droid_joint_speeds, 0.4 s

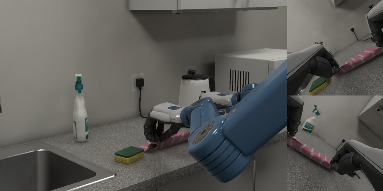R joints -46 21 20 133 -32 -48 68, 399 -590 61, 38 -36 -85, 63 -58 52, 0, tips 21 58 177, 32 72 179, 6 72 177, -18 70 173, -40 73 155. L joints 45 -2 -92 90 -19 -49 77, 551 -424 62, 34 -44 -83, -63 55 -54, 0, tips 22 -60 177, 28 -78 180, 5 -69 177, -18 -70 173, -39 -73 155. Torso joints 568. Camera 500 1151 537, 7 -98 -20, -100 -7 -2

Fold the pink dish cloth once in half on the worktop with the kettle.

[-0.04, -0.21, -0.05, -0.07, -0.24, 0.19, 0.08, 1.00, 0.000, 0.000, 0.000, 0.000, 0.000, 0.000, 0.000, 0.000, 0.000, 0.000, 0.000, 0.000, 0.000, 0.000, 0.000, -0.13, 0.08, -0.02, 0.03, -0.19, 0.06, 0.06, 1.00, 0.000, 0.000, 0.000, 0.000, 0.000, 0.000, 0.000, 0.000, 0.000, 0.000, 0.000, 0.000, 0.000, 0.000, 0.000, 0.000]
